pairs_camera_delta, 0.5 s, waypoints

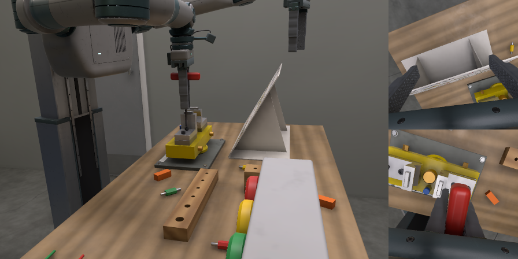R -27 -77 1013, 4 96 28, -15 28 -95, 17. L 330 -265 1056, 4 96 27, -46 26 -85, 128. Base. Camera 387, -4 -96 -27

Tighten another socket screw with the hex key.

R: position x=+0 y=+4 z=+1 rotation rx=-2.5 ry=-55.8 rz=-15.8 grip=-17 | L: position x=+0 y=+0 z=+0 rotation rx=+0.1 ry=+0.0 rz=+0.0 | base forward=+0 left=+0 turn_left=+0.0
